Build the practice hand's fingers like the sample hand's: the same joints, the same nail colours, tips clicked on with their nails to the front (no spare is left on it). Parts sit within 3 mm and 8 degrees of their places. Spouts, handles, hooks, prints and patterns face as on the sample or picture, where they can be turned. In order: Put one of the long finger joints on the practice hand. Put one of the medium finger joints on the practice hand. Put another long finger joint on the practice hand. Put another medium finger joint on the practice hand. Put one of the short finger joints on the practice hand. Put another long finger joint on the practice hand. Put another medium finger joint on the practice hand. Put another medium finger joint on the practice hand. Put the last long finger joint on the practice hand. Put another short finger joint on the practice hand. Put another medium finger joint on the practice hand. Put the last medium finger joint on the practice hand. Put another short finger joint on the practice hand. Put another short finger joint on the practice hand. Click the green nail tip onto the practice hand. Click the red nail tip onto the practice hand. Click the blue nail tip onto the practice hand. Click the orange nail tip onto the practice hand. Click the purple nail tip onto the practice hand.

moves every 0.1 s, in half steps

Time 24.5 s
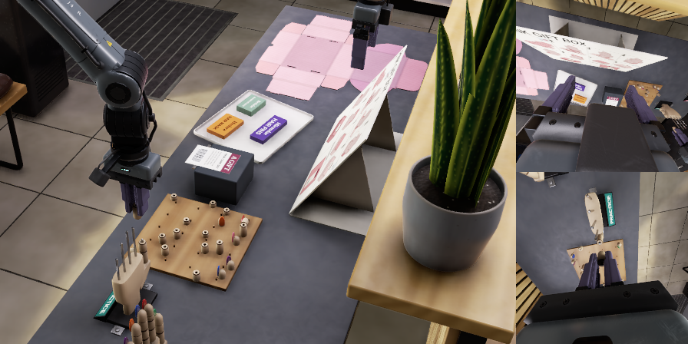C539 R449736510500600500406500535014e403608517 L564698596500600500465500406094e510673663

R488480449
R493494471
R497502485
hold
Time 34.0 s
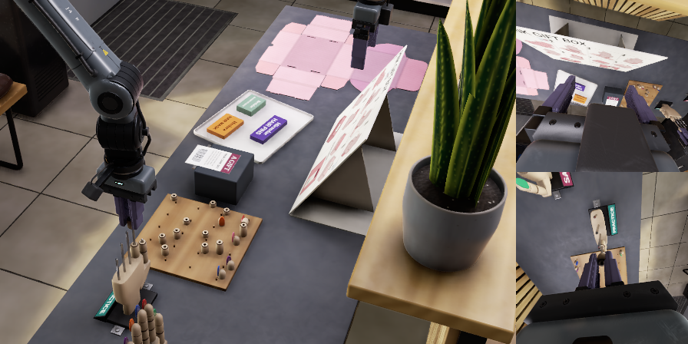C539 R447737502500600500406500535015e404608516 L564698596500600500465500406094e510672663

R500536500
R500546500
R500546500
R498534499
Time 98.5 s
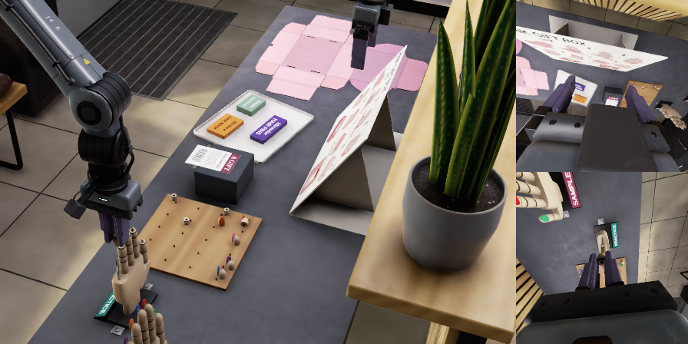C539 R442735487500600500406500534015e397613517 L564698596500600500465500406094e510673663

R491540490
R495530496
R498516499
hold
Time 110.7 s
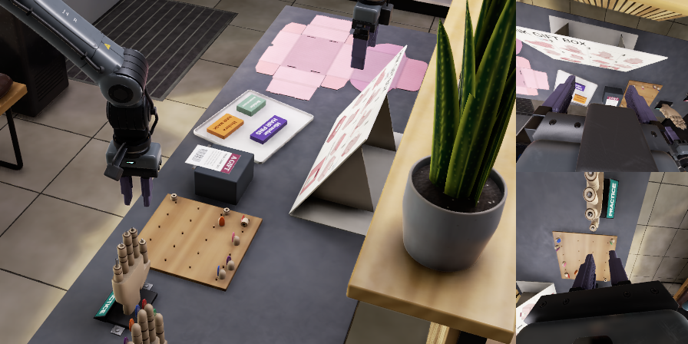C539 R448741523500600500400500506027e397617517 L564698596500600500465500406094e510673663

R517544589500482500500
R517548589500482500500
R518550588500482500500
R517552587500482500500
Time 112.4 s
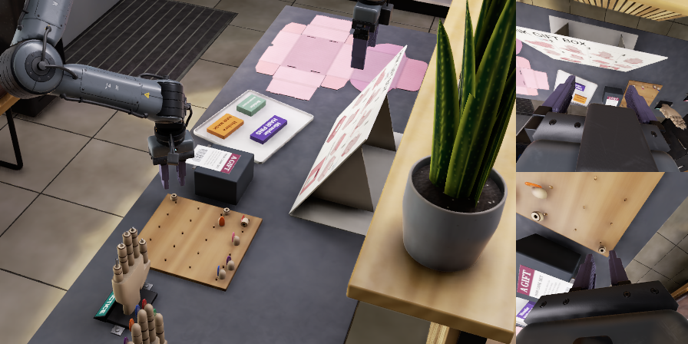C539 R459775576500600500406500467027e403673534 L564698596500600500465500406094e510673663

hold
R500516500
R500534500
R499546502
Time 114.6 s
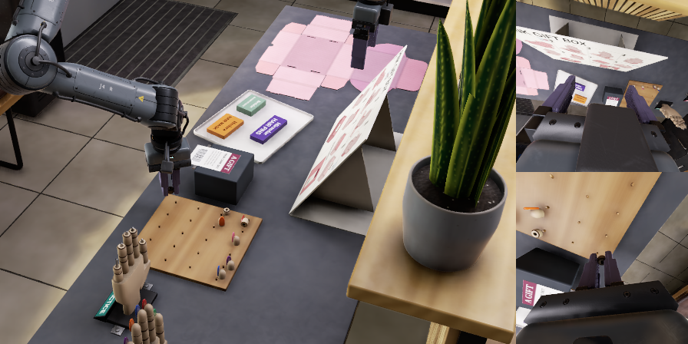C539 R457774568500600500403500474014e401670532 L564698596500600500465500406094e510673663

R485430420500518500500
R484432416500518500500
R482436415500520500500
R483438413502520501500
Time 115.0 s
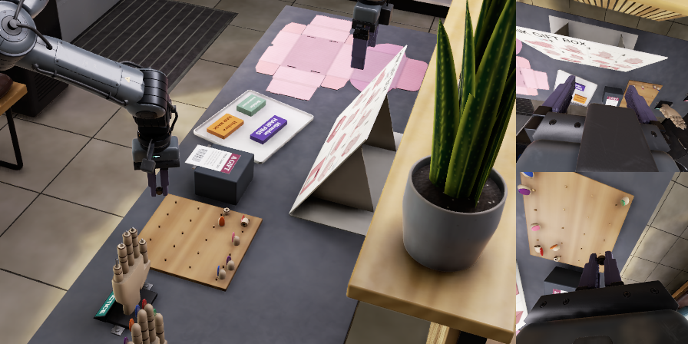C539 R453759549501600500401501489014e397650522 L564698596500600500465500406094e510673663

R485438412502518501500
R483440411500518500500
R482444409500520500500
R483446408500520500500
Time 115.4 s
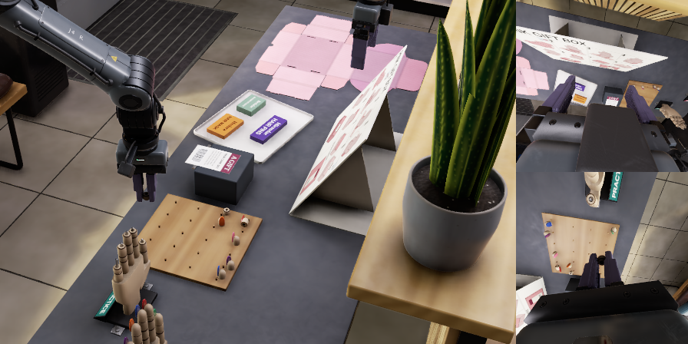C539 R450747532500600500400500502014e397627517 L563698596500600500465500406094e510673663

R483448405500518500500
R481454404500518500500
R482458402500520500500
R482464399500520500500
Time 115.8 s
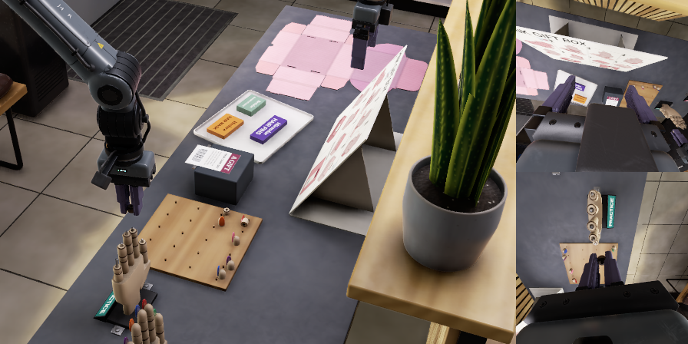C539 R446735508500600500402500518014e398610518 L564698596500600500465500406094e510673663

R481474398499518502500
R481498407499516502500
R484520422500516500500
R488538449500514500500
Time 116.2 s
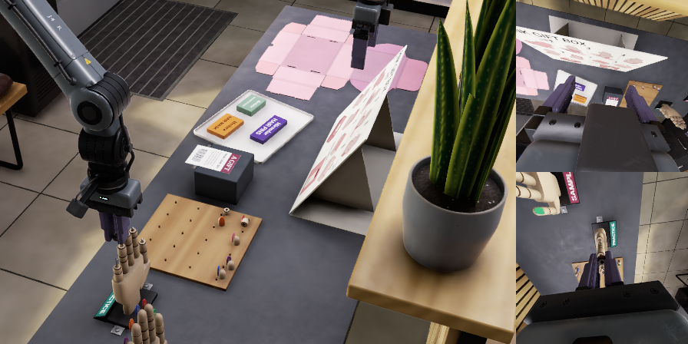C539 R442736489500600501405500531014e398612517 L564698596500600500465500406094e510673663

R496544471498510499500
R499534489499506502500
R499518494499504502500
hold
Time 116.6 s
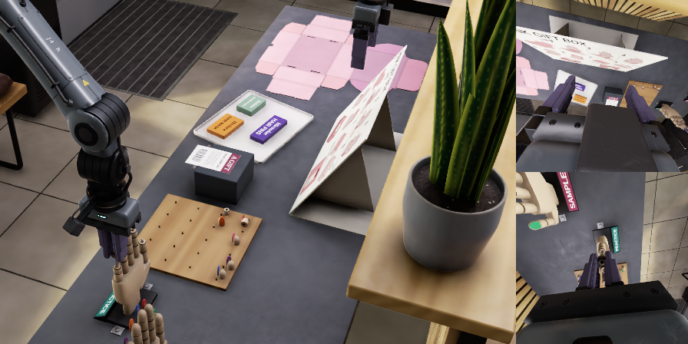C539 R441742486500600500406500535014e397621517 L564698596500600500465500406094e510673663

R500502500
hold
hold
R500504500
R500510500
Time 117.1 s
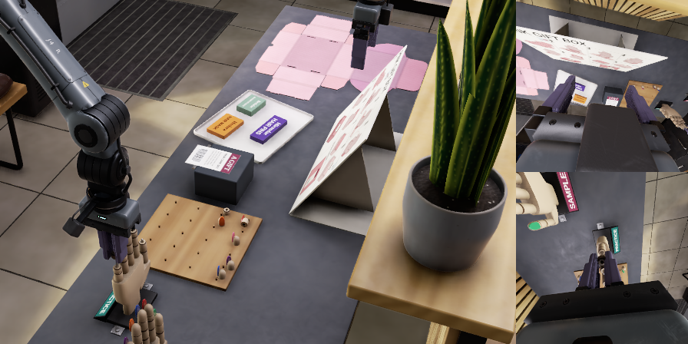C539 R441743486500600500406500535014e397622517 L564698596500600500465500406094e510673663

R500514500
R500516500
R501522498
R500526500
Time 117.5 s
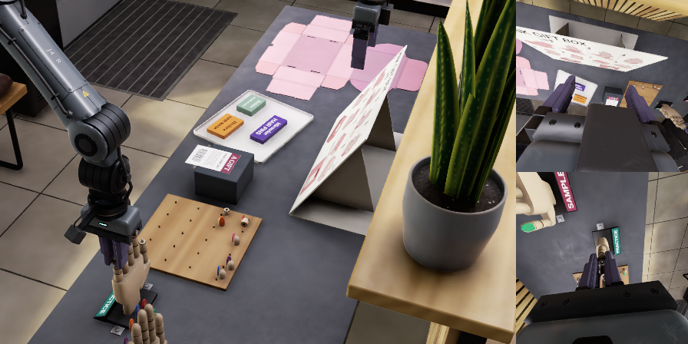C539 R441747486500600500406500535014e397626517 L564698596500600500465500406094e510673663

R500518500
R500508500
hold
R500502500
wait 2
R500502500500500500513
hold
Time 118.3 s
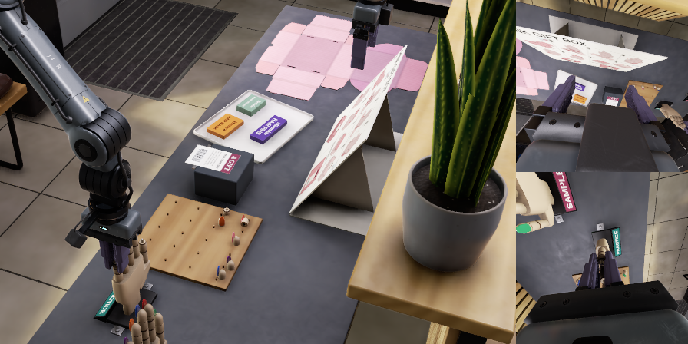C539 R441749486500600500406500535014e397629517 L564698596500600500465500406094e510673663

hold
hold
hold
hold
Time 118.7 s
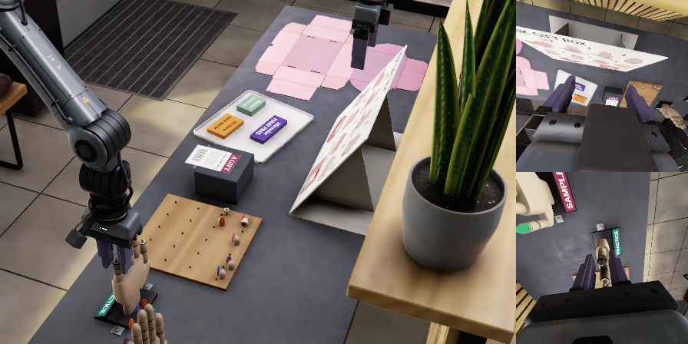C539 R441750486500600500406500535027e397629517 L564698596500600500465500406094e510673663

R500492500
R500476500
R499468502500504500500
R499468504500510500500
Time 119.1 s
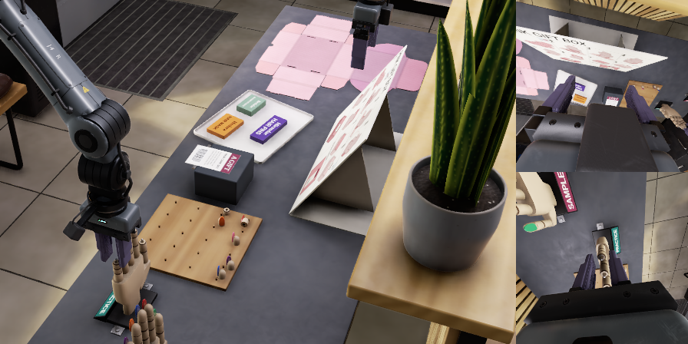C539 R441745486500600500407500536027e397624517 L564698596500600500465500406094e510672663

R500470510501518498500
R498468514501528498500
R499466517501536498500
R502466523503538500500
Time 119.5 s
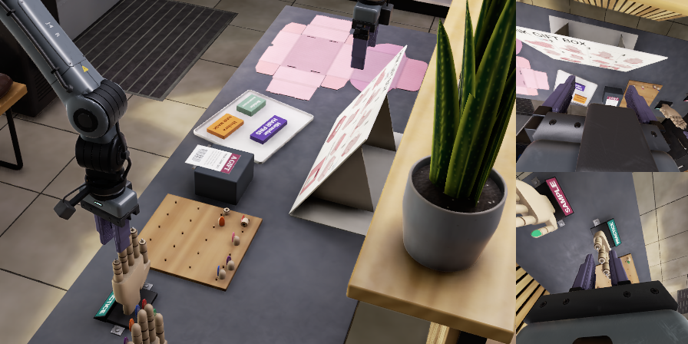C539 R441737490501600501418500557027e398614517 L564698596500600500465500406094e510673663

R500470528503536500500
R499478533501536498500
R499486536501536498500
R499494538503536497500
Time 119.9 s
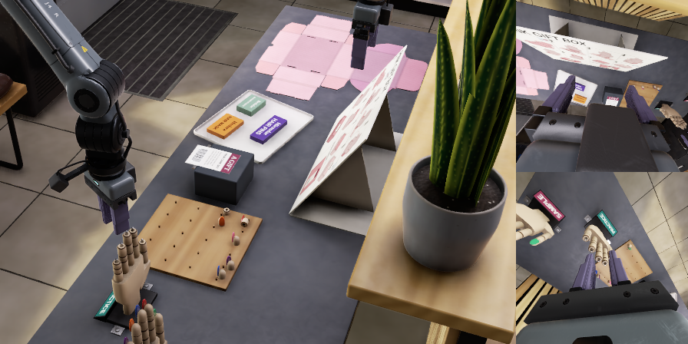C539 R441733497502600501437500578027e397606518 L564698596500600500465500406094e510673663

R499502538503536497500
R498512537501536498500
R499518536501536498500
R499522533501536498500
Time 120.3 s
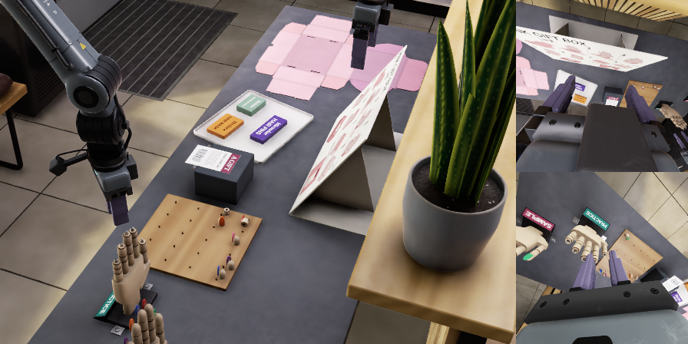C539 R441736505504600501461500592027e396605519 L564698596500600500465500406094e510673663

R500526531501538498500
R499528530501536498500
R500528528501536498500
R500530526501536498500
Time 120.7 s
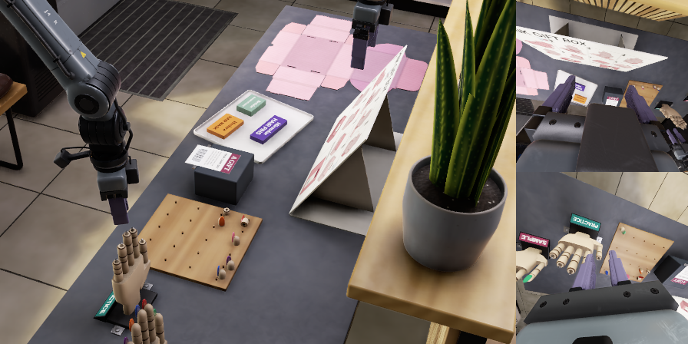C539 R441742512506600501489500599027e395609518 L564698596500600500465500406094e510672663

R500532526500536497500
R500532526500536497500
R501532524501536498500
R499532523498536499500
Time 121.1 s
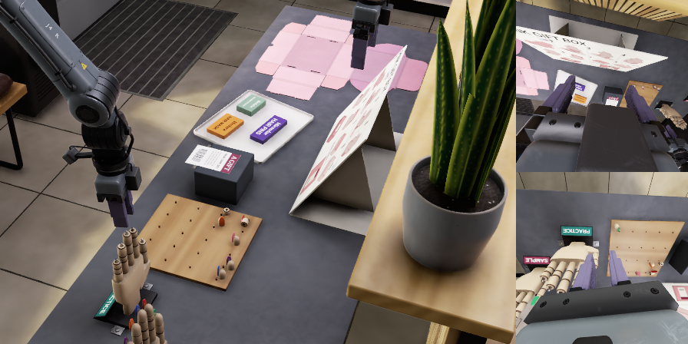C539 R441749517507600499517500599027e395615518 L564698596500600500465500406094e510673663

R499534523498536499500
R499534523500536497500
R499534520500538497500
R497536519500536500500
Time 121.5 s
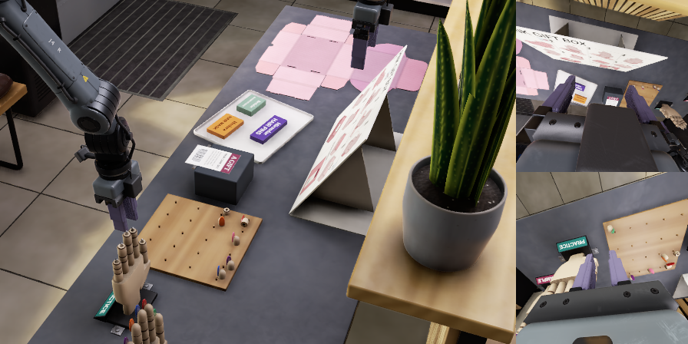C539 R440757522508600496545500590027e395622518 L564698596500600500465500406094e510672663

R500536518498536499500
R500536518498536499500
R499536517498536499500
R499536517500536497500
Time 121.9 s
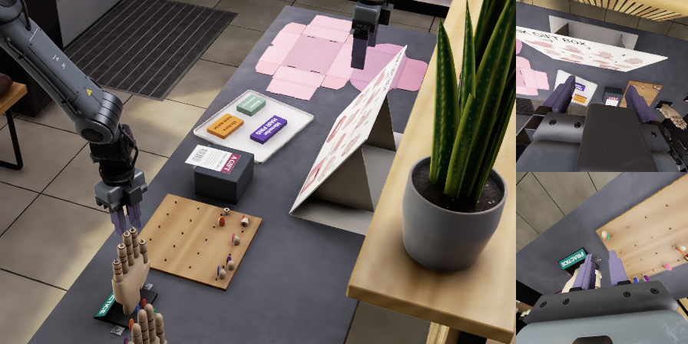C539 R440764525507599493565500576027e395631518 L564698596500600500465500406094e510673663

R498536514498536499500
R497536513498536499500
R500532513498532499500
R499526507498524499500
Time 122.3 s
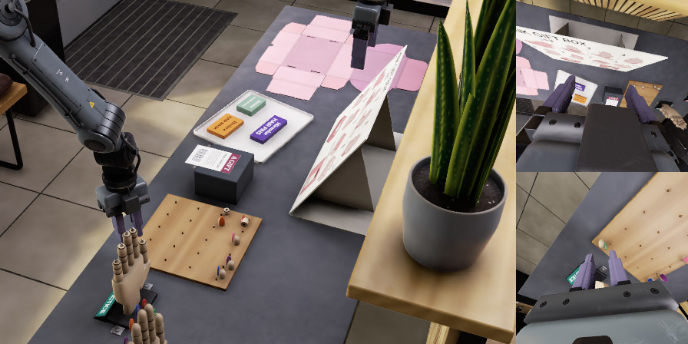C539 R440772529506599490583500556027e395639520 L564698596500600500465500406094e510673663

R502518504498516499500
R499510502500510500500
hold
R500500500
hold
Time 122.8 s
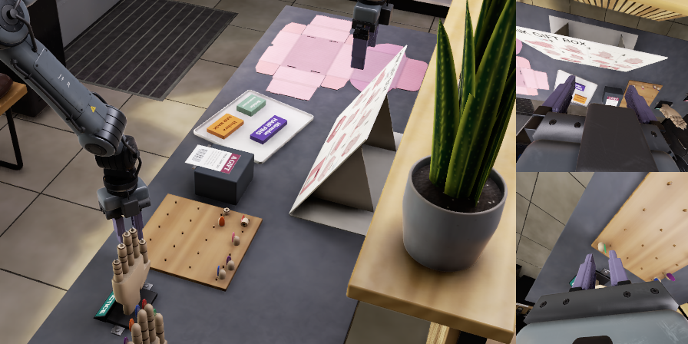C539 R440775529506599489587500549027e396642520 L564698596500600500465500406094e510673663

hold
R500514500
R500530500
R500542503
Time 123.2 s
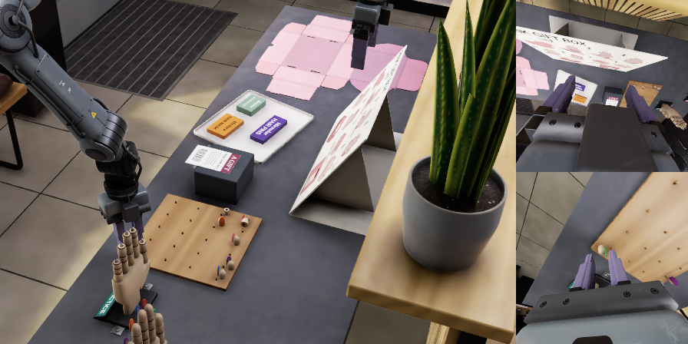C539 R440778529506599490587500549027e396645521 L564698596500600500465500406094e510673663

R502542501
R500530500
R500514500
R498506499
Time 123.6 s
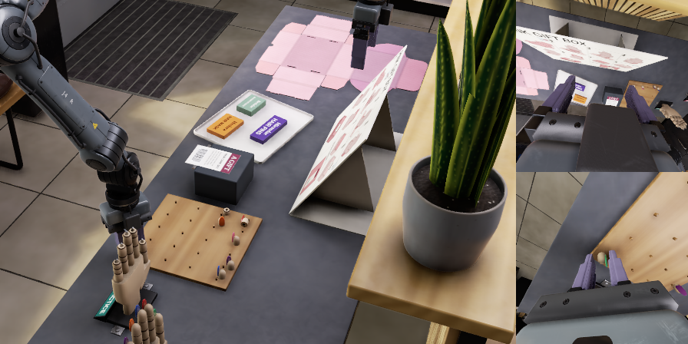C539 R440785529506599490587500549027e396651523 L564698596500600500465500406094e510672663

hold
R500500500
R500498500500500500473
hold
R500500500
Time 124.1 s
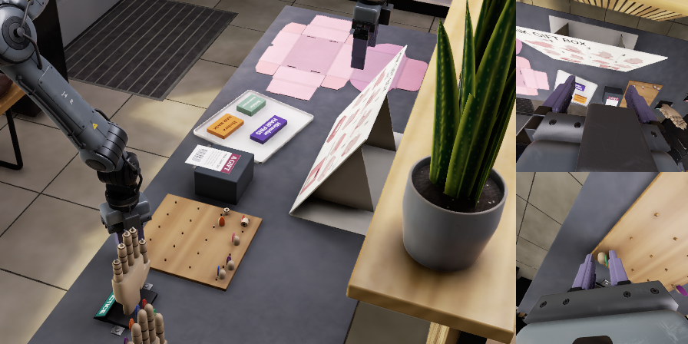C539 R440785529506599490587500549022e396651523 L564698596500600500465500406094e510673663

hold
hold
hold
R502500501
R502490501
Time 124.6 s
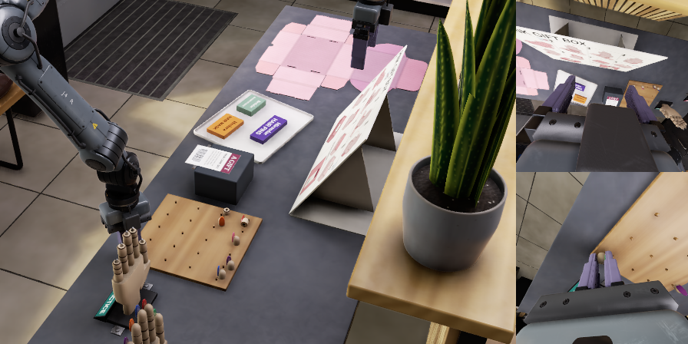C539 R440785529506599490587500549015e396651523 L564698596500600500465500406094e510673663

R500480500500498500500
R500478497500488500500
R500480497500478500500
R501480498500470500500
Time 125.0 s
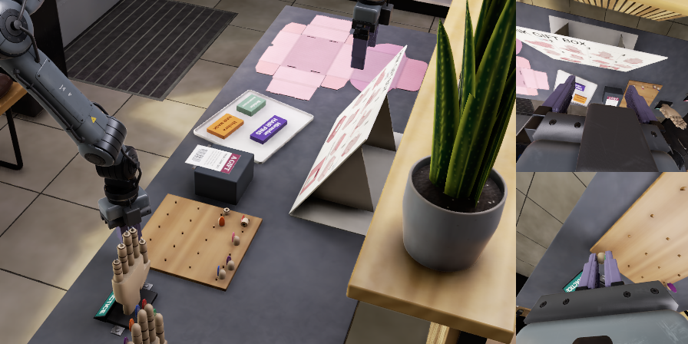C539 R440780529507599490583500556015e396647522 L564698596500600500465500406094e510673663

R503478497500466500500
R505476497500464500500
R504476495500464500500
R504478495500464500500
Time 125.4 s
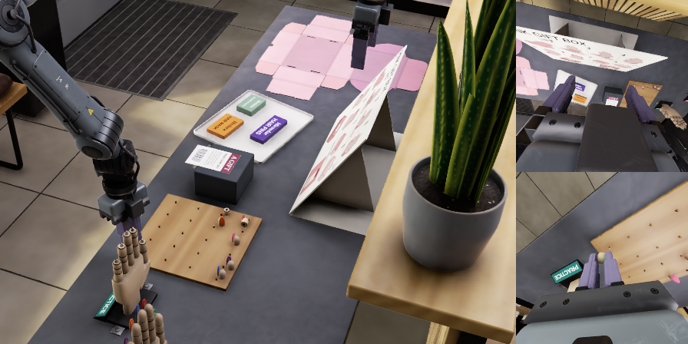C539 R441775528509599492564500577015e395641520 L564698596500600500465500406094e510673663

R504478493500464500500
R504478493500464500500
R504478493500464500500
R505480494500466500500
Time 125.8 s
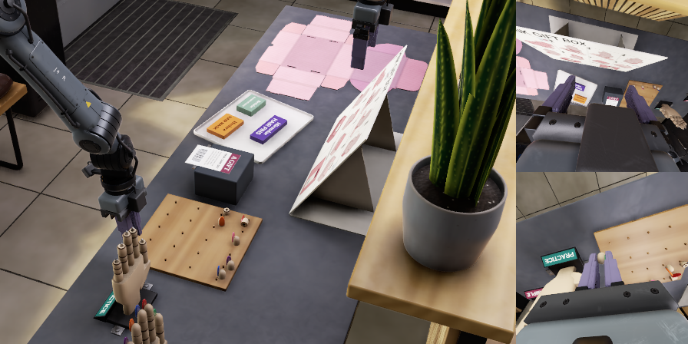C539 R441771527511599495544500590015e395636519 L564698596500600500465500406094e510673663

R505480491500466500500
R505480491500464500500
R505478491500464500500
R505480491500464500500
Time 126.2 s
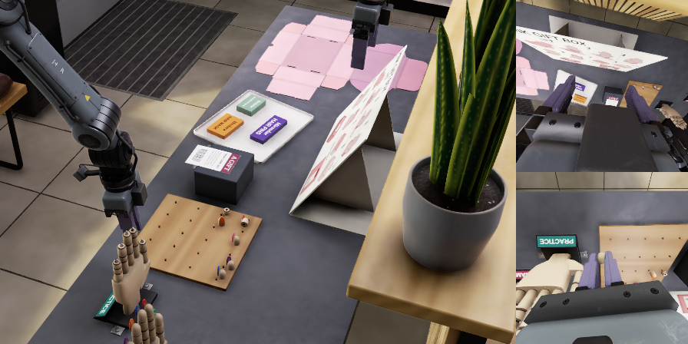C539 R443765525512599498514500599015e395632518 L564698596500600500465500406094e510673663

R506480489500464500500
R506480489500464500500
R505480488500464500500
R505482488500464500500
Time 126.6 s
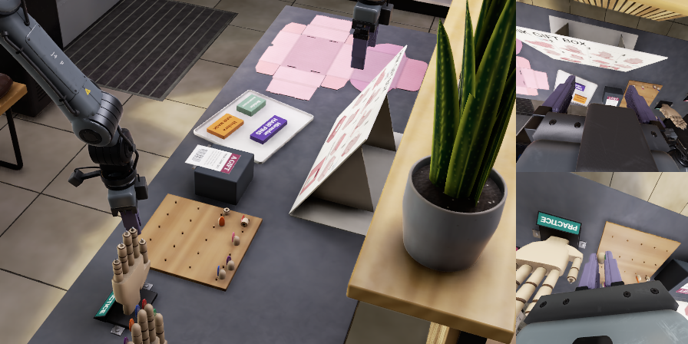C539 R444761523512599502486500599015e395628518 L564698596500600500465500406094e510673663

R505482488500464500500
R506482487500464500500
R507482485500466500500
R506484487500466500500
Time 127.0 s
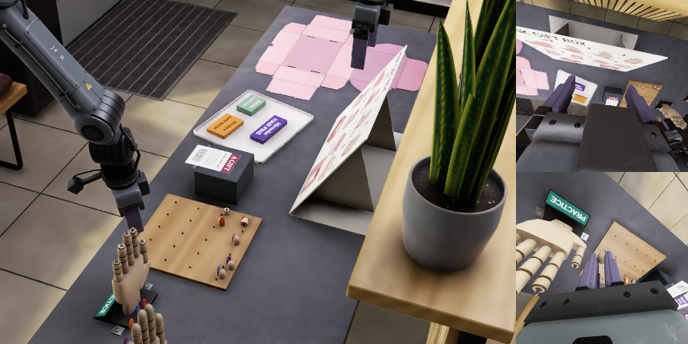C539 R445757520511599504462500593015e396625518 L564698596500600500465500406094e510673663

R505484488500464500500
R506484487500464500500
R507484485500464500500
R508484484500464500500
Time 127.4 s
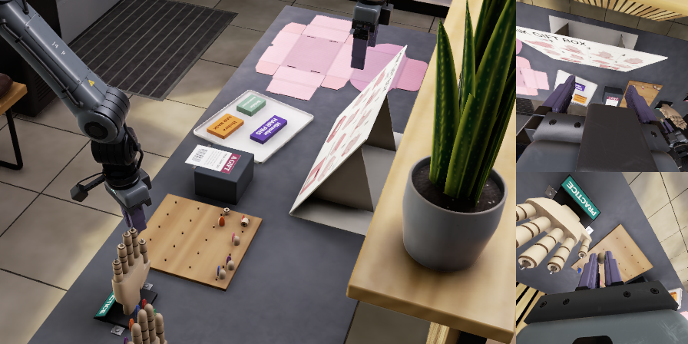C539 R446753517509599508436500577015e396624517 L564698596500600500465500406094e510673663

R508486484500464500500
R507488482500464500500
R507490482500464500500
R508492481500466500500
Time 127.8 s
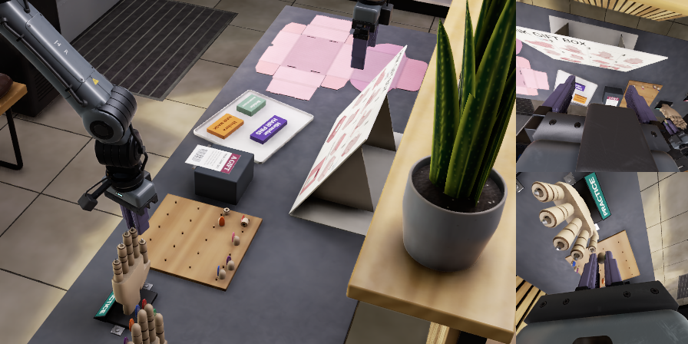C539 R448750513507599510417500556015e396624517 L564698596500600500465500406094e510673663

R507496482500468500500
R507498485500472500500
R505500488500480500500
R502502494500488500500
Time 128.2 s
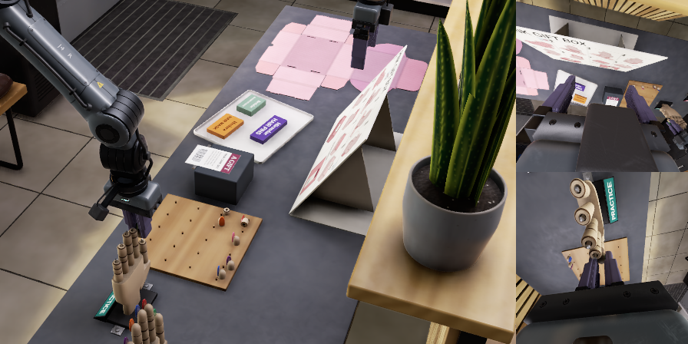C539 R450750509505599512407500537015e397627517 L564698596500600500465500406094e510673663

R503502497
R501500498500498500500
hold
hold
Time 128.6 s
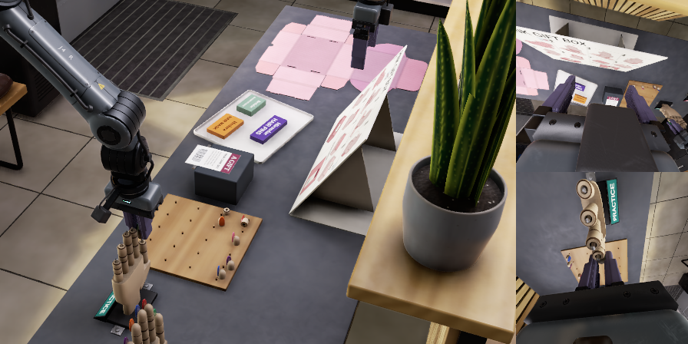C539 R450750509504599512406500535015e397628517 L564698596500600500465500406094e510673663

hold
R500506500
R500510500
R500512503
R500512503
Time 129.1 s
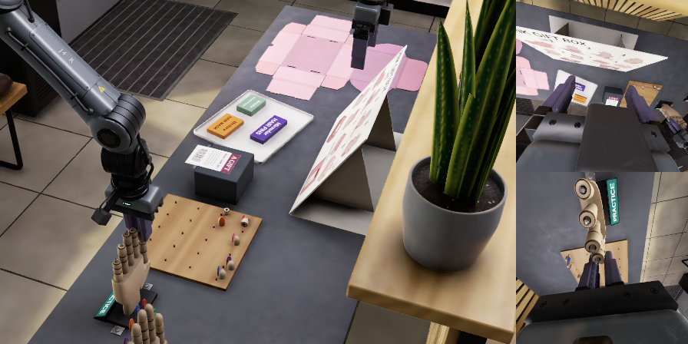C539 R450752509504599512406500535015e397629517 L564698596500600500465500406094e510673663

R499512504
R499516507
R498520512
R496522515
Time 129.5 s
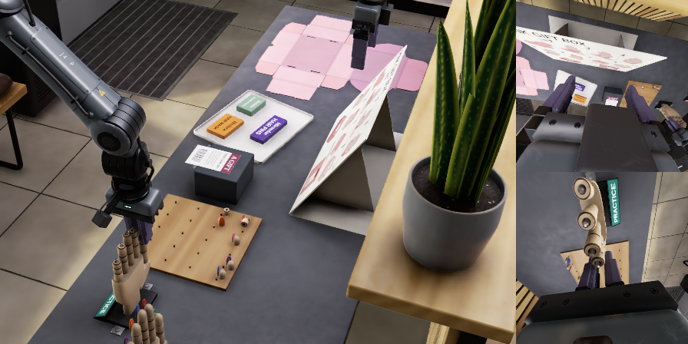C539 R450754509505599511406501535015e398631517 L564698596500600500465500406094e510672663

R497518516
hold
hold
R498508509
